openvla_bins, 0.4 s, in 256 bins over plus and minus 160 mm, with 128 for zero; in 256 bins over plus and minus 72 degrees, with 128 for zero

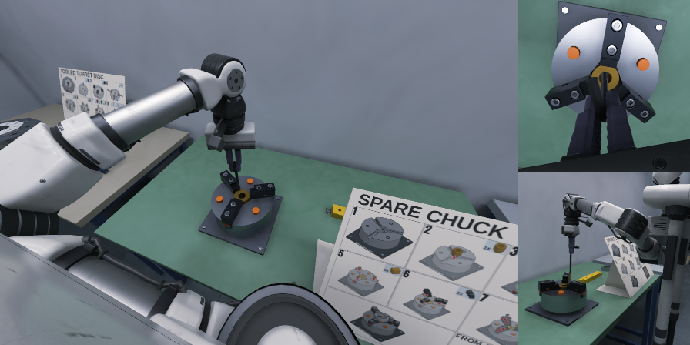R -65 -17 474, 0 72 70, -100 3 -3, 8. Base. Camera 614, 0 -72 -70

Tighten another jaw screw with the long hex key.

143 124 142 129 68 69 0 128 128 128
